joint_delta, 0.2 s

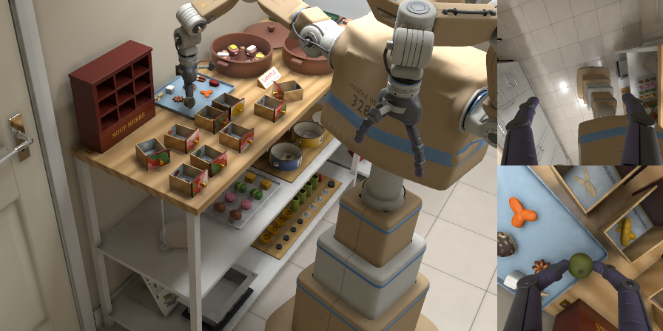R joints 8 108 -47 85 -52 21 26, 181 -679 48, 0 0 -100, 54 84 0, 32, tips 0 -24 146, 0 25 146. L joints 163 -1 -146 78 -66 81 -123, 364 186 418, 0 0 -100, 0 -100 0, 126, tips 0 75 146, 0 -74 147. Torso joints 547. Base. Camera 1266 682 1158, -56 -55 -62, -72 69 4

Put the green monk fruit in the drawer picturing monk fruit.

R516545517531470524512485t500509498i500488496 B500500500
